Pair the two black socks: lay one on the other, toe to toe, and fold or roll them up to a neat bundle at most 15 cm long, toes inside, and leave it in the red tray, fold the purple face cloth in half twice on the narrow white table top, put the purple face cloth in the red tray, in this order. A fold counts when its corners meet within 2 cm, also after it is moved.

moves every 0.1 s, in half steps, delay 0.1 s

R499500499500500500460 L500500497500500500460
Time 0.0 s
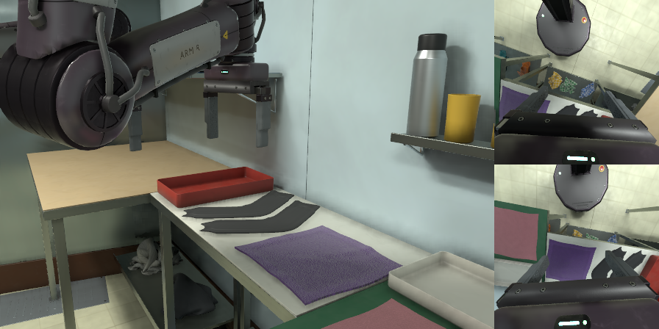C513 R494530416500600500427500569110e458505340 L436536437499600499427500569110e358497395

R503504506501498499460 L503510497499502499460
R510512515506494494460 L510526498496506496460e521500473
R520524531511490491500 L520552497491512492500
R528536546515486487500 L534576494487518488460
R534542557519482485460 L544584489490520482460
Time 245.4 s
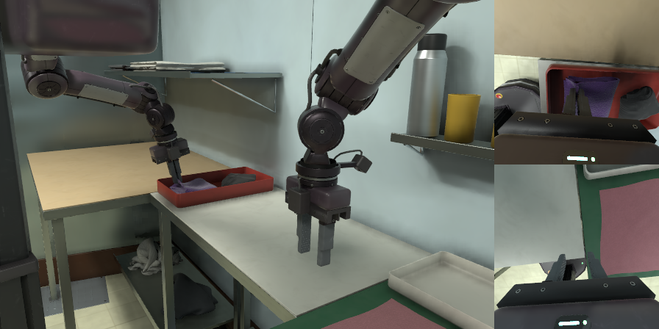C513 R527576400500600500548500413042e543472336 L443587549517598511583479552004e375503492

L500478500510500484500e468500481
L503472500511500480500
L503470500514500480500
L507468501515500478500
L509470503514500480500
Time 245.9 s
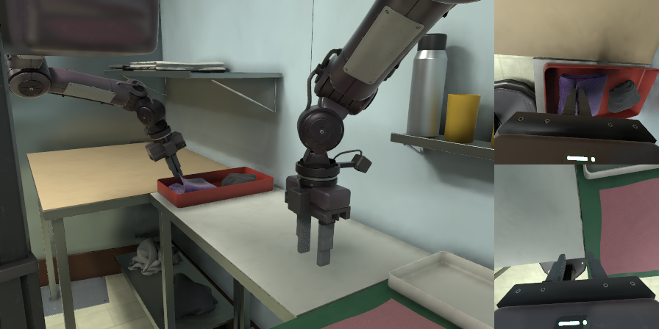C513 R527576400500600500548500413042e543472336 L444582550531593520579463550004e365501487

L510474504512500481500
L507482501508500486500
L503490500505500491500
L501494499
hold
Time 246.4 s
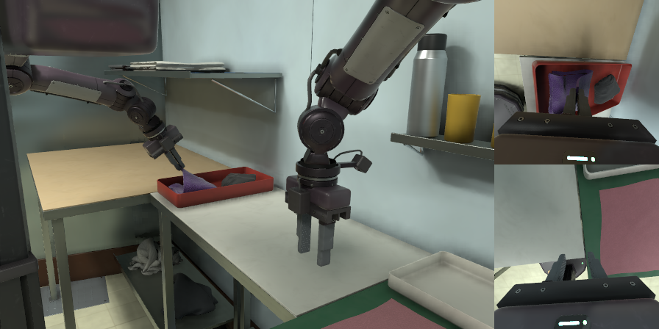C513 R527576400500600500548500413042e543472336 L446576551544585528572447545004e359500482

hold
L499500499
hold
L497504497497500503500
L494510494496500507500
L491516495493500510500
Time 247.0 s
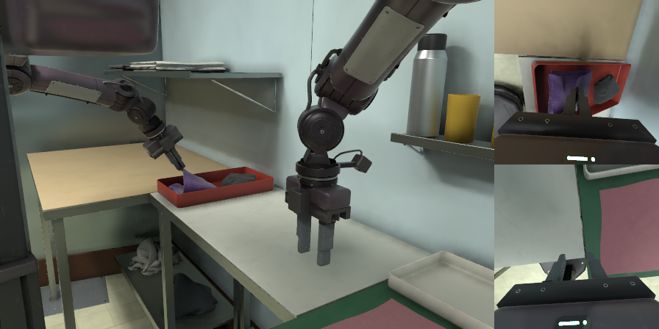C513 R527576400500600500548500413042e543472336 L446576550544586527572448546004e359500483

L489522495490500513500
L487524493490500516500
L487524493490500516500
L489524495490500516500
L490524493490500516500
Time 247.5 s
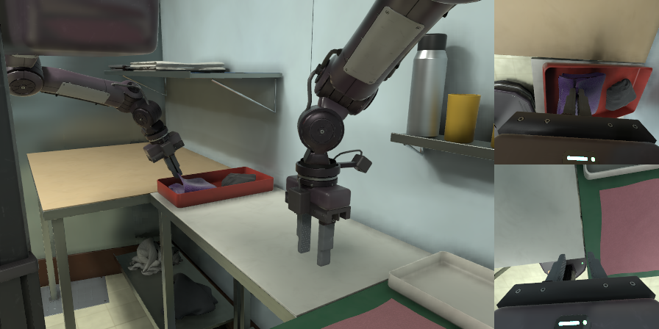C513 R527576400500600500548500413042e543472336 L443583549533592520578462549004e364501487

L493524493490500516500
L496524496490500516500
L497522497492500514500
L497518497493500510500
L497512497496500507500
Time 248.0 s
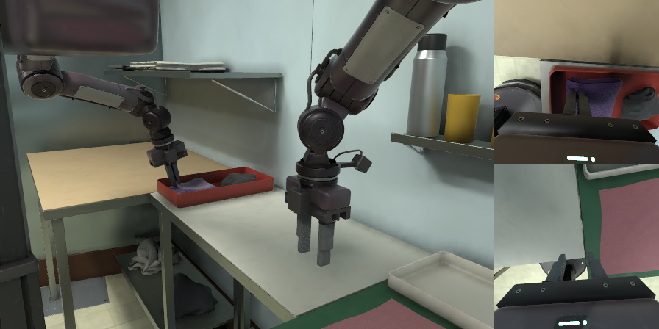C513 R527576400500600500548500413042e543472336 L442590549518598512583478552004e374503491

L497506497499500504500
hold
hold
hold
hold
L499500499499500501500
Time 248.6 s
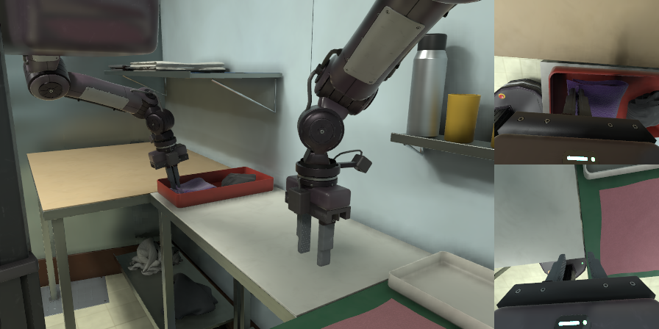C513 R527576400500600500548500413042e543472336 L441592548515598510583482552004e376504492

L499500499499500501509
L496500496496500507500
L491500492493500513518
L490498493490500516500
L491496495490500516500
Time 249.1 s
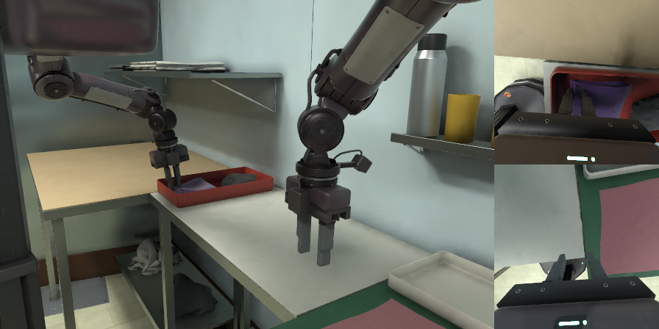C513 R527576400500600500548500413042e543472336 L440592548510599506584488553021e379504494

L496498496493500510500
L497498497
L497492497501500499500
L499484499503500494500
L503474497507500487500
